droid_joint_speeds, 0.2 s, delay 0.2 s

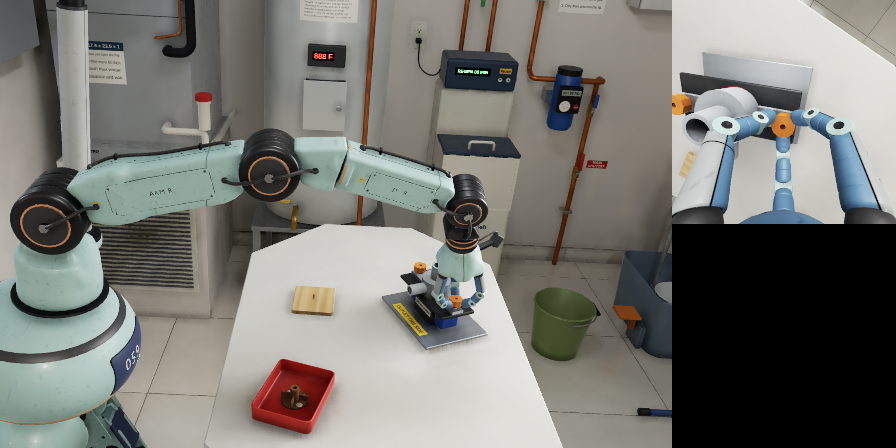R joints -5 64 36 13 67 88, 714 121 95, 10 23 -97, 6 -97 -23, 21, tips 0 -19 147, 15 9 145, -17 9 145. Torso joints 302. Base. Camera 474 -980 807, -1 89 -45, 100 4 5

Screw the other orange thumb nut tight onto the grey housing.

[-0.01, -0.02, 0.05, -0.02, -0.05, 2.02, 0.96, 0.000, 0.000, 0.000, 0.000, 0.000, 0.000, 0.005, -0.001, -0.006, 0.000, 0.000, 0.000, 0.00]
